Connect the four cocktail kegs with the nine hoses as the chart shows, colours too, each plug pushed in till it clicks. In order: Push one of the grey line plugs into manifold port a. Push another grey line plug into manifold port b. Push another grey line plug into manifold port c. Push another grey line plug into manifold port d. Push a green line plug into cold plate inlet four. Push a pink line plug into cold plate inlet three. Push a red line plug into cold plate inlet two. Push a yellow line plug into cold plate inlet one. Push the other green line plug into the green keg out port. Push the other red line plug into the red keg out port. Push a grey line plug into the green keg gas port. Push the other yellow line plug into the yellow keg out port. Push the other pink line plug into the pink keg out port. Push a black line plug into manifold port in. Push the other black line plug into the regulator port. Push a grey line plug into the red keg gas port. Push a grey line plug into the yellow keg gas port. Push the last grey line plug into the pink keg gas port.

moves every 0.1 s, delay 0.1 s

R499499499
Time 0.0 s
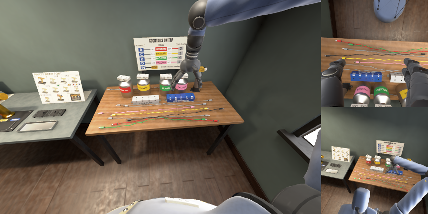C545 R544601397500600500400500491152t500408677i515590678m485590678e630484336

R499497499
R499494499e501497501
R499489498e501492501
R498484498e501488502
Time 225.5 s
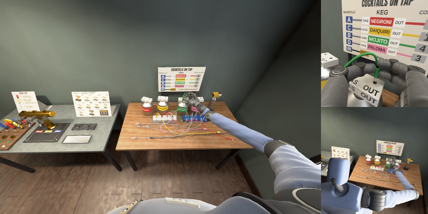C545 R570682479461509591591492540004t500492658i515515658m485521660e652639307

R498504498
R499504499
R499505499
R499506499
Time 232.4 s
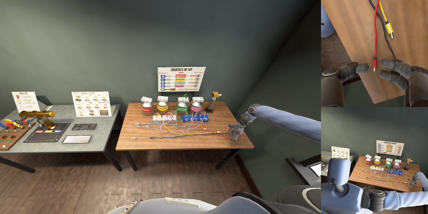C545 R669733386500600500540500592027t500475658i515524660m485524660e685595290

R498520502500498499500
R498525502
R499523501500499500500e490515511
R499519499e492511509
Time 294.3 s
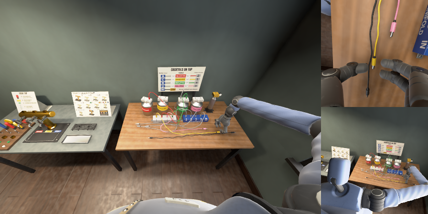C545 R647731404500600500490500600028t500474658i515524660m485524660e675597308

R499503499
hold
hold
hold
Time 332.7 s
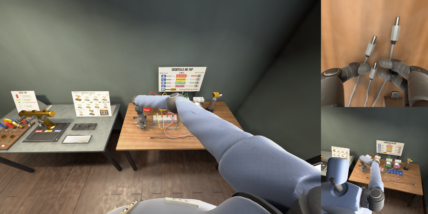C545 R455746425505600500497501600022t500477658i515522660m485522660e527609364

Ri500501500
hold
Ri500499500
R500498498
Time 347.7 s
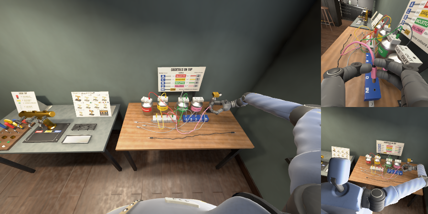C545 R624695441412545516510484598006t500483658i515507661m485515660e664595324

R500487514504515509500
R499488513503515508500
R498489512502515508500
R499489510502516508500
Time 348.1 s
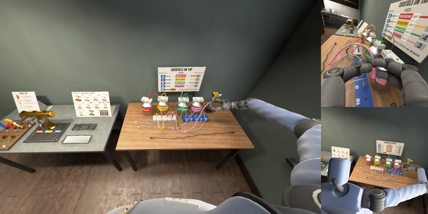C545 R624689449411530535531483593006t500483658i515507661m485515660e669606312

R499488509503516507500
R499487509502516507500
R498485509502517508500
R497484507502517508500
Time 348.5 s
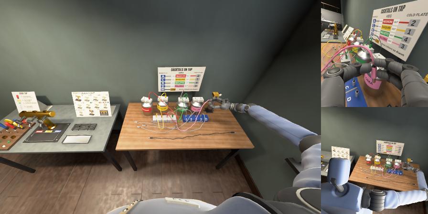C545 R624684455420519556555486583006t500483658i515507661m485515660e672617299

R498482504501518508500
R498481501501518509500
R498482495502517510500e499522468
R497483490502517510500
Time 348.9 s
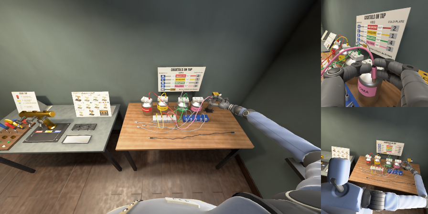C545 R625677458434510575575493566006t500483658i515507661m485515660e673626285

R496482488501517510500
R493484492501516510500
R487487508502513508500
R481493526501509505500
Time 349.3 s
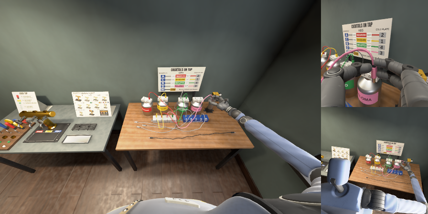C544 R624672455451502587587503549006t500483658i515507661m485515660e673634272

R478499540501504503500
R478505545e469518543
R480509542500501500500e471513543
R484510535e473510537
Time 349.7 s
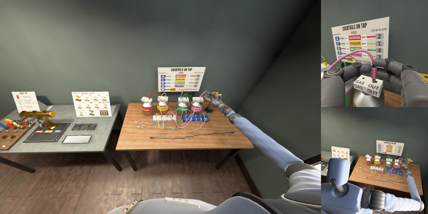C544 R617670468459498591591509541005t500483658i515507661m485515660e662644284

R487513523
R491513514
R495508505
R499501500
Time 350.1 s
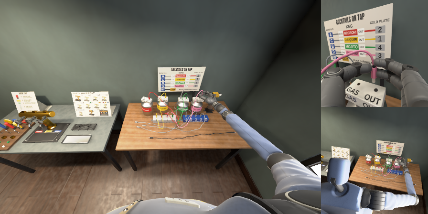C545 R611677481460498592591508540005t500483658i515507661m485515660e652648294

Rt500516491i500486491m500487493
R499498499t500513493i500488493m500489495
hold
hold
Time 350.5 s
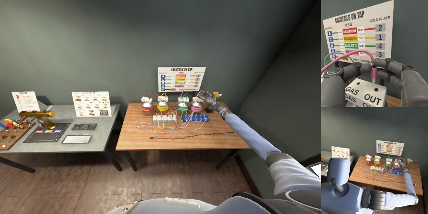C545 R611678482460498592591508540005t500483658i515507661m485515660e652648295

hold
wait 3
R500497498
hold
hold
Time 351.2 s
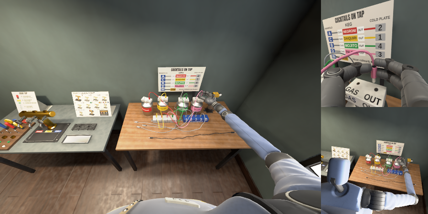C545 R611678482460498592591508540006t500483658i515507662m485515661e652648295

hold
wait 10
R501503497501500498500
R503507496502500496500
R503505496502500497500
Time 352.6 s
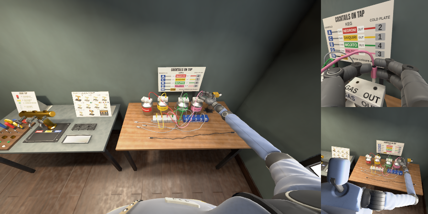C545 R612680482460498592591506540006t500483658i515507662m485515661e652648295

hold
hold
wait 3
R499498499
R498498500
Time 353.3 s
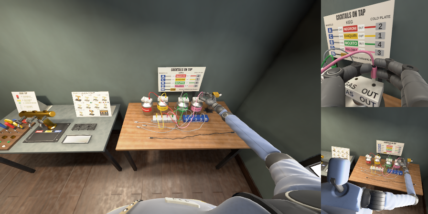C545 R612681481460498592592504540006t500483658i515507662m485515661e652648295

hold
hold
hold
R499500499499500499500
R499503500498500499500
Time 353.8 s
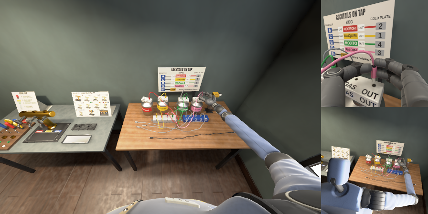C545 R612681482460498592592504540006t500483658i515507662m485515661e652648295

R499503500
R499504499
R499504498
R498504498
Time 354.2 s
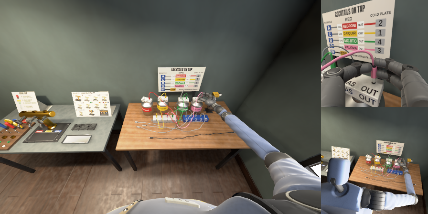C545 R612684482460500592592504540006t500483658i515507662m485515661e651648296

R498505499
R499506499
R499507499t500514492i500486491m500488493
R499509499t500516491i500485490m500486492
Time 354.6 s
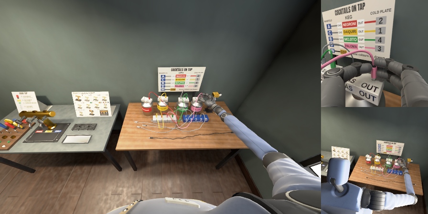C545 R612686482460500592592504540006t500483658i515507662m485515661e650649296

R499509499t500517490i500484490m500485492
R499510498
R499510498
R499506499
